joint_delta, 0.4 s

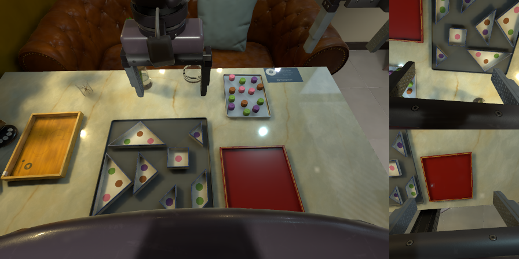R joints -12 146 31 104 -80 55 131, 428 -282 483, 0 0 -100, 0 -100 0, 110. L joints 164 12 -129 116 -39 57 -166, 375 35 430, 0 0 -100, 0 100 0, 110. Torso joints 751. Base. Camera 122 -3 697, 52 -1 -86, -2 -100 0

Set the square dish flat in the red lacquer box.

R501503490489496502483500 L471505511502476476505500 T499
